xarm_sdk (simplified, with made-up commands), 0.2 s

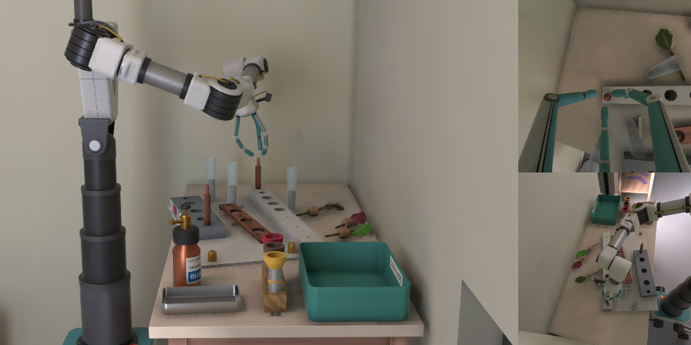R 495 200 176, 25 22 -94, -27 -92 -29, 34, tips 0 -24 200, 20 12 200, -20 12 200. Base. Camera 442 -2296 705, 2 97 -24, 100 -2 0
arm.set_servo_cartesian([495.1, 200.2, 175.7, -163.1, -10.1, -19.4])
arm.set_gripper_position(163)
arm.move_thumb(0.0, -23.6, 199.5)
arm.move_index(19.8, 11.5, 199.7)
arm.move_middle(-19.8, 11.8, 199.5)
base.move(0.0, 0.0, 0.0)

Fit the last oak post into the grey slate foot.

arm.set_servo_cartesian([495.6, 200.6, 140.8, -169.6, -6.2, -18.5])
arm.set_gripper_position(164)
arm.move_index(20.0, 11.7, 199.7)
arm.move_middle(-19.0, 11.1, 199.2)
